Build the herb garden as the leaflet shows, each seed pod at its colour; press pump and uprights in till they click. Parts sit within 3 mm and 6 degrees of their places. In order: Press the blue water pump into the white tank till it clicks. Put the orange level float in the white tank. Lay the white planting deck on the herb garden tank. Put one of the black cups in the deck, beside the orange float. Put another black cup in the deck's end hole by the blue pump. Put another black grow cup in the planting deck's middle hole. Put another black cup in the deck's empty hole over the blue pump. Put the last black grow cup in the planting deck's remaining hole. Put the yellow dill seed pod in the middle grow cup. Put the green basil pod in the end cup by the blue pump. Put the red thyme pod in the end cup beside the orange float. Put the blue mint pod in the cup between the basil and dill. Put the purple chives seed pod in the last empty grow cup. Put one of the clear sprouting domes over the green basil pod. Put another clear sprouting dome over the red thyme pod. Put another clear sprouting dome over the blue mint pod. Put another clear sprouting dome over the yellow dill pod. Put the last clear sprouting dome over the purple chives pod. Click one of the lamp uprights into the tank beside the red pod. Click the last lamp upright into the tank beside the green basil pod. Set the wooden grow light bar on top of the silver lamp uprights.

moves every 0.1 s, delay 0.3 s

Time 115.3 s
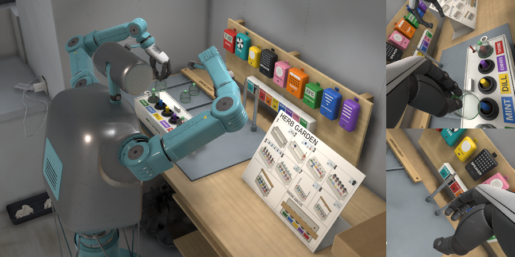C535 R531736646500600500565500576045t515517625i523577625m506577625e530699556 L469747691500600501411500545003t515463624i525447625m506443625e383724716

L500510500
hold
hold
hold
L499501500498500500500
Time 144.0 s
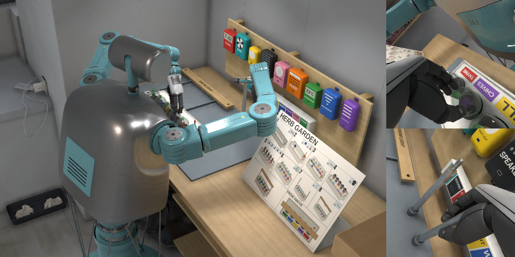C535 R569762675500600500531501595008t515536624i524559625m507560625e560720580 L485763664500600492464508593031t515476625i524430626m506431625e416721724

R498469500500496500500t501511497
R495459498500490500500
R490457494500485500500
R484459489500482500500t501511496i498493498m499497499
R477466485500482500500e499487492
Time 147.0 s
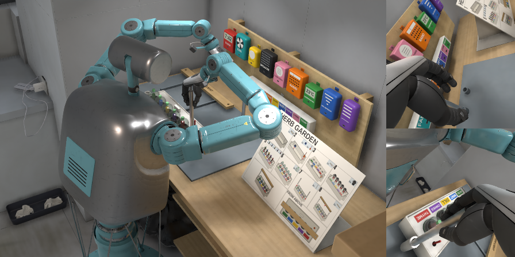C535 R502738635500600499424500565006t514537624i524560626m506556624e561715568 L538739685500600498406501534044t515483625i524423626m506424625e446700706

L537495514501485500500
L530502512501492499500
L519506508501497499500
L509504504
hold
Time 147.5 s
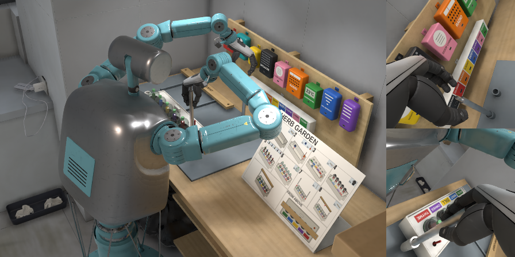C535 R502739635500600499424500565006t515537624i524560626m506556624e561715568 L557735692500600499400500507044t515483625i524423626m506424625e463702691

L500500500
hold
hold
R502501500502500502500
R504502500503500505500
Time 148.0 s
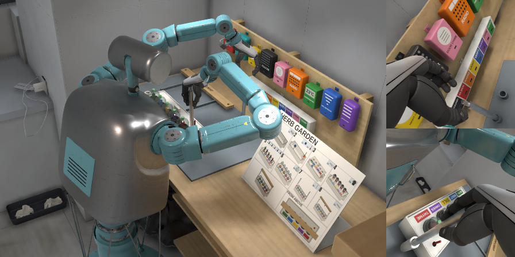C535 R502738635500600499424500565006t515537624i524560626m506556624e561715568 L559736693500600500400500506044t515483625i524423626m506424625e466704689

hold
R502500500
hold
Ri498488495
hold
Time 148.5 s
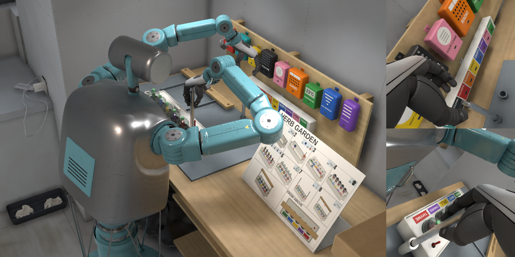C535 R503739635495600502424495565006t515537624i524560626m506556624e562718565 L559736693500600500400500506044t515483625i524423626m506424625e466704689

R500501500
hold
R500505500
R500509500
R500510500
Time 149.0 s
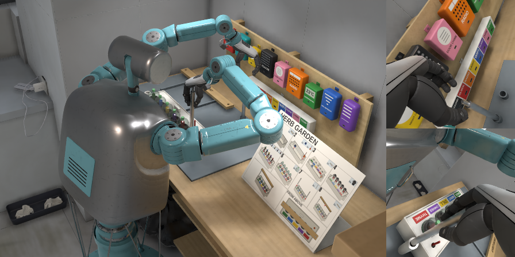C535 R503739635495600502424495565006t514537624i524560625m506556624e562718565 L559736693500600500400500506044t515483625i524423626m506424625e466704689

hold
hold
hold
R500508500t504514495m500499500
R500516500
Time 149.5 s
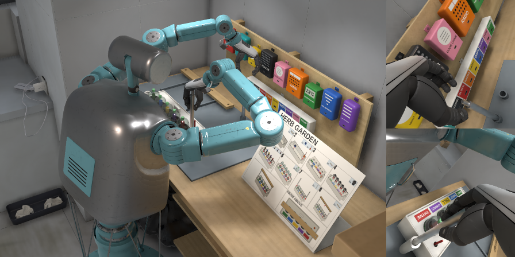C535 R503742635495600502424495565006t514537624i524560625m506556624e563720565 L559736693500600500400500506044t515483625i524423626m506424625e466704689

R500517500500500501500
R500514500
R500514499t503513496
R500517499t504515495
R500518500t503516495i499493499m500496498e501505497
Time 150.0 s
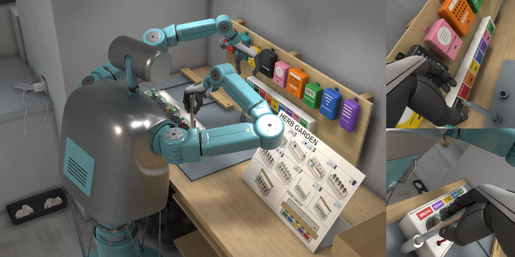C535 R503747635495600503424494565006t515537624i524560625m506556624e563723564 L559735693500600500400500506044t515483625i524423626m506424625e466703689

R500520500
R501520500
hold
hold
hold
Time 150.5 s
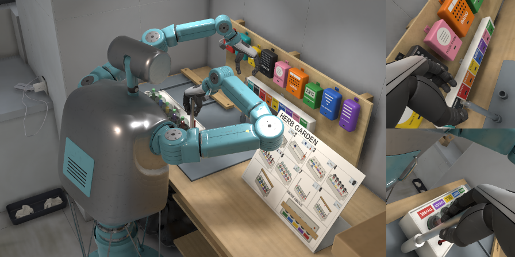C535 R503749635497600504424495565006t513535624i524557625m506555623e563723563 L559735693500600500400500506044t515483625i524423626m506424625e466704689

R502510500
R502503500
R502500500
R501497501
R501497501
hold
